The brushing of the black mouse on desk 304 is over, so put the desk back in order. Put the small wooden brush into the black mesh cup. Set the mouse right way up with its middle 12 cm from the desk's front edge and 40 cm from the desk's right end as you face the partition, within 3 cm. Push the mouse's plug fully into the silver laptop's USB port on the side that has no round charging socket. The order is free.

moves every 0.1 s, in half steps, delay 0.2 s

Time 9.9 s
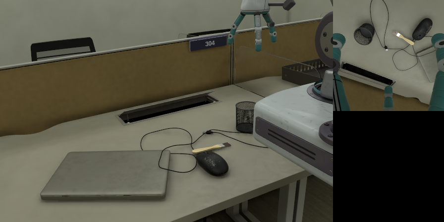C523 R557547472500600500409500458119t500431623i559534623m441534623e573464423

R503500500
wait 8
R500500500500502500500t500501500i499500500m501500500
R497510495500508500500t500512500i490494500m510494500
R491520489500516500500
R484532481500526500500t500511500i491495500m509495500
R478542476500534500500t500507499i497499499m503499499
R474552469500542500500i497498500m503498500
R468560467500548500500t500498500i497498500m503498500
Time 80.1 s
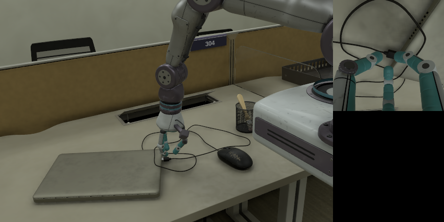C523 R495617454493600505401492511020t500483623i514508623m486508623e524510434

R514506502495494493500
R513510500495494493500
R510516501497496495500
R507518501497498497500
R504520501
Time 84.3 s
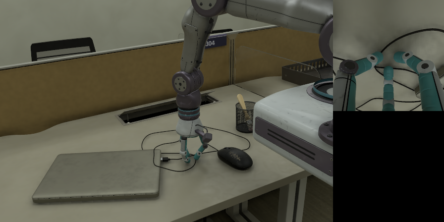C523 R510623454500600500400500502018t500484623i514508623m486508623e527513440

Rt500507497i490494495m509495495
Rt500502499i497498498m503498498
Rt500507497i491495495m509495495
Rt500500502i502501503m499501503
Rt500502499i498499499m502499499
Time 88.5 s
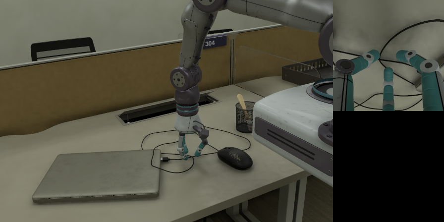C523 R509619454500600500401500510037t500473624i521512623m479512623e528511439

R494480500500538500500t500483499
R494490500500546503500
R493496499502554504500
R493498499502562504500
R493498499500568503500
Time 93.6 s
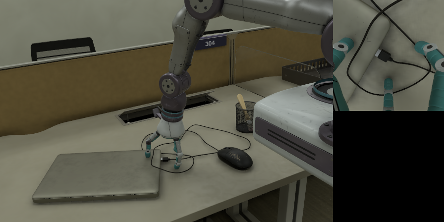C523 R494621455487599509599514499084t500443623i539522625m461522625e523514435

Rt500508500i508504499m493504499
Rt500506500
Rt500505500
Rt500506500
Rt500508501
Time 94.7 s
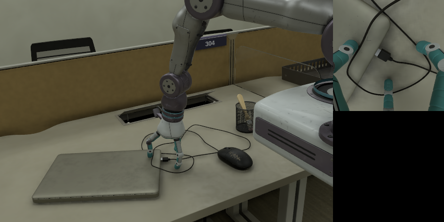C523 R494621454486599510599514499085t500448623i542524623m459524623e523514435

Ri496498500
Ri496498500m503498500
hold
hold
Rt500507501i497498500m503498500
Rt500508500i495497499m505497499
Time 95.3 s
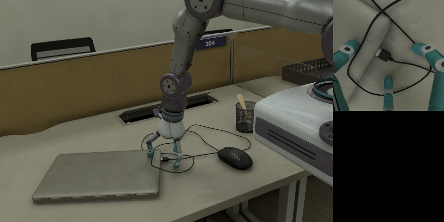C523 R494621454486598510599515499077t500448623i536521623m464521623e523514435

Rt500509500
Rt500510500i496498499m504498499
Rt500511501i497498500m503498500
Rt500509501i504502501m496502501
Rt500510501
Rt500512500
Rt500513501
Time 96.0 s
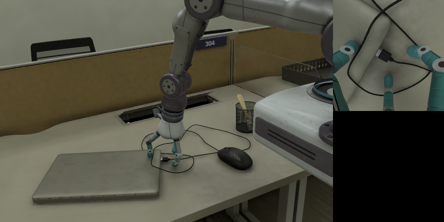C523 R494622454486598510599514499071t500449622i533519623m467519623e523514435

Rt500515501
R512510505t500518501i490494500m510494500
Rt500516501
Ri490494500m510494500
hold
Rt500514500
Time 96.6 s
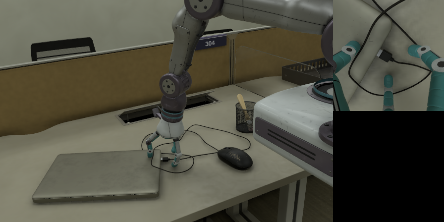C523 R493621454485598510599515499065t500451623i530517624m470517624e523514434

Rt500504500m502499499
Rt500507500i495497498m506497498
hold
hold
hold
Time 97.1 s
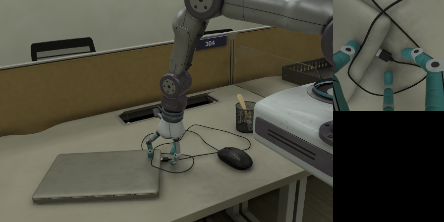C523 R494621454485598510599515499053t500449623i522513622m479512622e523514435

Ri499499500
Rt500509500
hold
hold
hold
Ri499500500
Rt500510501
hold
hold
hold
hold
hold
Rm501499500
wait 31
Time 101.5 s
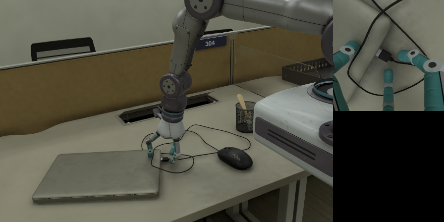C523 R494622454486598510599515499049t500450622i519511622m481511622e523514435

R512510505498498496500
R512510505500498497500
R513510506500498497500
R513510506500496497500
R513510506500496497500
R513510506500496497500
R513510506500498500500
R513510506
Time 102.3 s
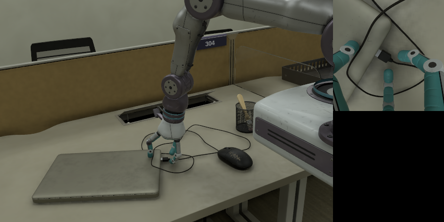C523 R494622455484598511599516501049t500449622i519511622m481511622e523514435

R513510506500496497500
R513510506500496497500
hold
R515510505500498497500
R513510506
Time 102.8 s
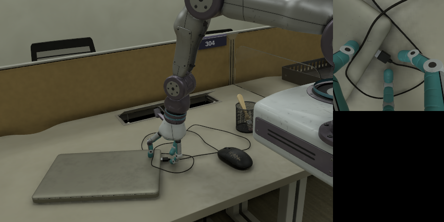C523 R494622455481597513598519503049t500449622i519511622m481511622e523514435

R513510506500496497500
R513510506
hold
hold
hold
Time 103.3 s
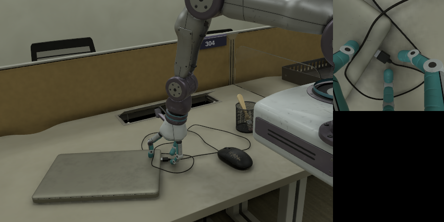C523 R494622455480597514598520505049t500449622i519511622m481511622e523514435

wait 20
Rt500517500i493496497m507496497
Rt500526497i483490491m517490491
Rt500536494i474485483m525485483
Rt500535493
Rt500528494i489494494m511494494
Rt500505502i522513509m478513509
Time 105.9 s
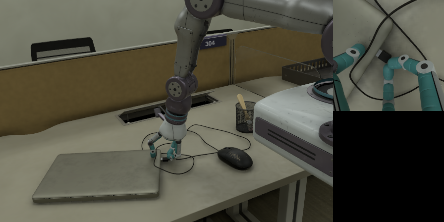C523 R494622454479597514598520505018t500462621i504503614m496502614e523513435

Rt500499505
R515518510497500495500t500496506
Rt500497505
hold
R511522512
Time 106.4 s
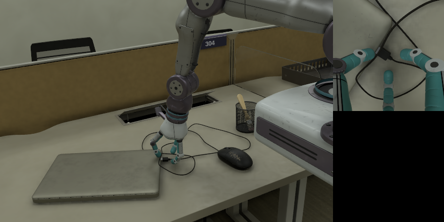C523 R494621454479597514598520505041t500471622i524514623m477513623e523513435

hold
Rt500496503
Rt500495503
hold
Rt500494503
hold
Rt500493503
R508518509497500495500
R508514507498500496500
R505508504
R504502501500498497500t500492502
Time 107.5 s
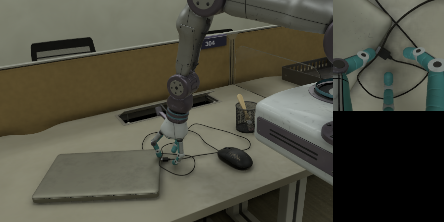C523 R495621454479597514598521504044t500473623i526515623m474515623e523512434

R503498503
R502494504500500500500t500492500i503502500m497502500
R506490505498500499500t500483498i512507500m487507500
R509492505497500497500t500489498
R509496505497500495500t500495499
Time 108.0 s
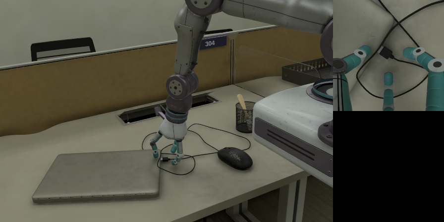C523 R494620454479597514598521505052t500463625i527516623m473515623e524511434

R506500505
R506502505498500496500t500502500m498501500
R507504504497500495500
R507504504
hold
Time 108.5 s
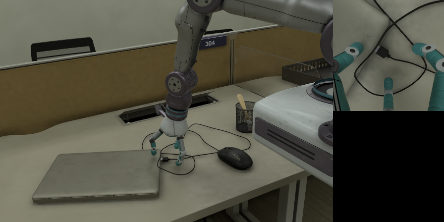C523 R495620455483598512598517504074t500455623i538522623m462522623e524511435

R506502502498500499500
R504500501
hold
hold
R500502500
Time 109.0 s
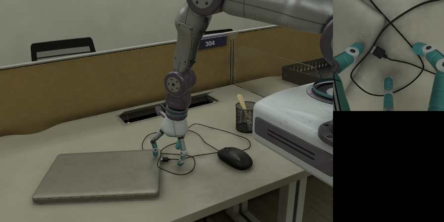C523 R496620455485598511599515504074t500456623i538522623m462522623e524512435

R497504500
R499506502
R502508501
R503508500
R503512500
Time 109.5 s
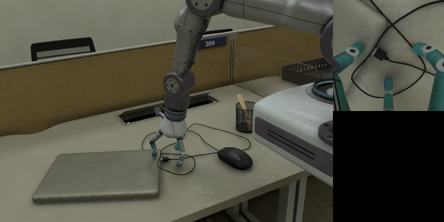C523 R495621455485598511599515504074t500456623i538522623m462522623e524513435

hold
Rt500505500i495497500m505497500
hold
Rt500506501
Ri496498500m504497500
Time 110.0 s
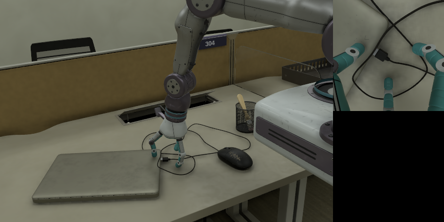C523 R495621455483598512599517503071t500457622i536521623m463521623e524513435

Rt500505501i496498500m504498500
Rt500505500
Rt500503500i497498500m503498500
Rt500505500i496498499m504498499
Rt500506500i496498499m504498499
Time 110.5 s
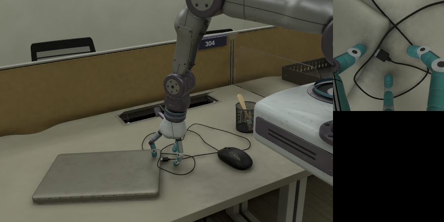C523 R494621455483598512598517503061t500459623i530518623m469518623e523513435

hold
Ri498499500m502499500
Rt500506500i498499500m502499500
Rt500507500
hold
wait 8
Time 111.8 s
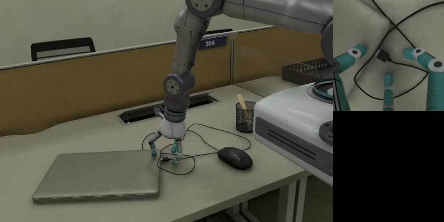C523 R494621455483598512598517503053t500460622i526515622m474515622e523513435

hold
hold
hold
hold
hold
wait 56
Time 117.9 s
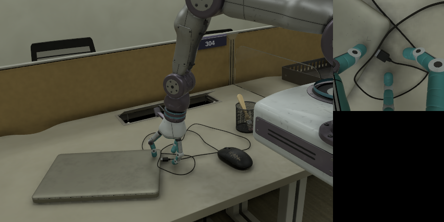C523 R494621455483598512598517503053t500460622i526515622m474515622e523513435

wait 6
Rt500510500i496497499m504497499
Rt500511500i495497499m505497499
Rt500511499i495497499m505497499
Rt500512499i496498499m504498499
Rt500512499i497498499m503498499
Rt500512499
Rt500512499i498499500m502499500
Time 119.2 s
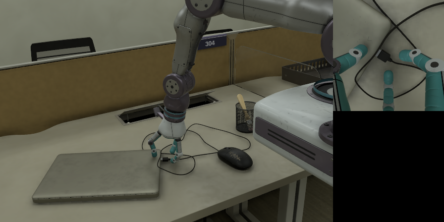C523 R494621455483598512598517503042t500461623i519511621m480511621e523513435

Rt500512499
Rt500512499
Rt500512499
Rt500512499i499499500m501499500
Rt500512499
Rt500513499
hold
hold
Ri499499500m501499500
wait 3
Rt500513499
hold
hold
Rt500513498
Rm501500500
hold
Rt500513498i499500500
hold
hold
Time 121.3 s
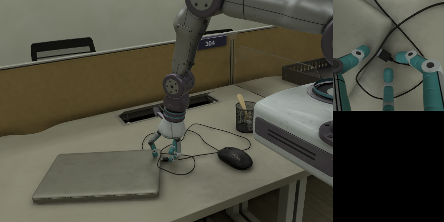C523 R494621455482598512598517504034t500464623i516509621m484509621e523513435

Rt500512498i501500500m499500500
R515512505t500507499i507504501m493504501
R512510505498498496500t500501500i514508502m486508502
R509506502t500498500i516509502m484509502
R506502502498500499500
R502498501t500498501
R500494503
R502490504498500496500t500493500i506503500m494503500
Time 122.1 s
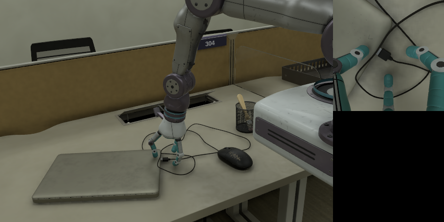C523 R494621454482598512598517503058t500463623i531518623m469518623e523513434

R506490505497500495500t500483500i515509500m485509500
R507494504t500478500i522512500m479512500
R509498502497500497500t500483500
R507498501497502497500t500489499
R507498501497502497500
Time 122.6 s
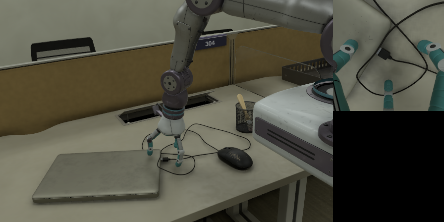C523 R494619455485598510599515503097t500444624i548527624m453527624e524512435

R507500501497500497500t500497500m498501500
R509500502498500496500t500499500
R509500502497500497500
R507500501497502497500t500501500
R506500500
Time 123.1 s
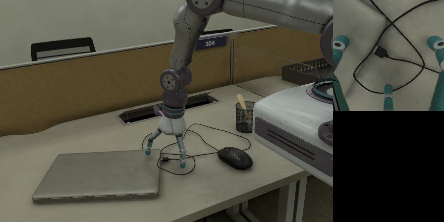C523 R496619455488599508599511502112t500436623i554531623m446531623e524512435

R506500500498500499500
R506500500498500499500
R504500501498500499500
R504500501
hold
